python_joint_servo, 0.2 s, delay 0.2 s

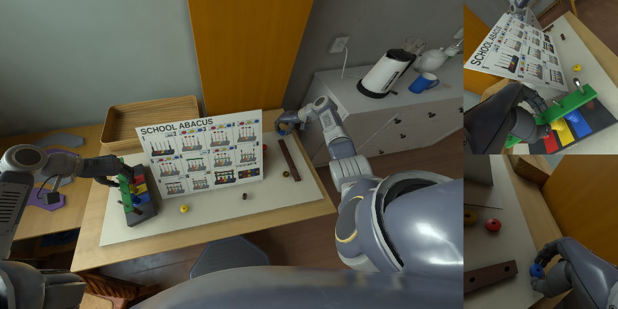R joints 43 52 -42 36 68 -67 -73, 598 -375 30, 0 0 -100, 72 69 0, 25, tips 15 26 124, 24 66 125, 6 66 125, -10 40 66, -21 39 59. L joints 82 58 -82 90 92 -83 -68, 411 310 137, -1 0 -100, -29 96 0, 24, tips 14 -24 125, 24 -63 126, 6 -63 125, -10 -43 56, -22 -41 51. Torso joints 621. Base. Head -11 57. Camera 102 -13 688, 53 -11 -84, -20 -98 0
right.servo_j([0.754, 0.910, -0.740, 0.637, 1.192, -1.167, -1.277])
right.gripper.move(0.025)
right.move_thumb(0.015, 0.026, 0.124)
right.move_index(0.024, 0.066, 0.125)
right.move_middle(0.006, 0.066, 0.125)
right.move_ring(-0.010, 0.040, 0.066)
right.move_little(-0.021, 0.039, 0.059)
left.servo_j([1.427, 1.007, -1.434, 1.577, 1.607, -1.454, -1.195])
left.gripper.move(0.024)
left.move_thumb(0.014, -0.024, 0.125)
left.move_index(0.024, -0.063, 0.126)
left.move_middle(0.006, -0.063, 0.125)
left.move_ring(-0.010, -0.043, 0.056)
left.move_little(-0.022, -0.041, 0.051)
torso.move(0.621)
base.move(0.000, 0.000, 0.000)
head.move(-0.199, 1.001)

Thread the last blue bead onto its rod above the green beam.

right.servo_j([0.749, 0.909, -0.739, 0.624, 1.193, -1.162, -1.287])
right.gripper.move(0.008)
right.move_thumb(0.016, 0.037, 0.121)
right.move_index(0.023, 0.060, 0.124)
right.move_middle(0.006, 0.061, 0.123)
right.move_ring(-0.010, 0.041, 0.063)
right.move_little(-0.021, 0.039, 0.057)
left.servo_j([1.407, 1.105, -1.330, 1.621, 1.696, -1.538, -1.108])
left.gripper.move(0.045)
left.move_thumb(0.015, -0.015, 0.124)
left.move_index(0.024, -0.077, 0.126)
left.move_middle(0.006, -0.077, 0.125)
left.move_ring(-0.010, -0.042, 0.060)
left.move_little(-0.021, -0.040, 0.055)
head.move(-0.202, 1.001)
